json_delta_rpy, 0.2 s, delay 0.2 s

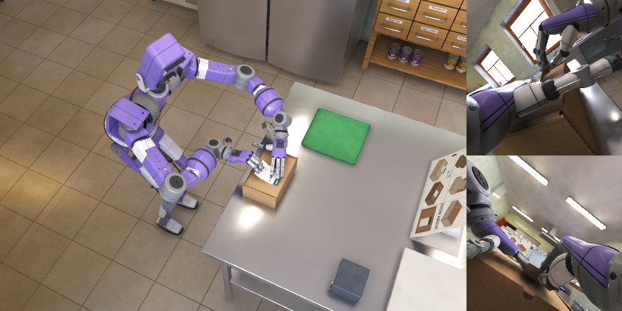R 586 -43 112, 82 -2 -57, 57 -1 82, 0, tips 14 40 123, 20 52 125, 4 52 125, -12 47 121. L 630 30 32, 14 -37 -92, -29 87 -39, 96, tips 122 -1 32, 29 -147 92, 1 -152 102, -16 -144 99. Base. Camera 986 -1029 1753, -27 50 -82, 90 43 -3

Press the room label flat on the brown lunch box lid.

{"right": {"grip": 0.03, "thumb": {"thumb_x": -0.1, "thumb_y": -3.1, "thumb_z": 0.1}, "index": {"index_x": 0.0, "index_y": 3.3, "index_z": 0.1}, "middle": {"middle_x": -0.1, "middle_y": 2.9, "middle_z": 0.0}, "ring": {"ring_x": 0.0, "ring_y": 1.1, "ring_z": -0.1}}}
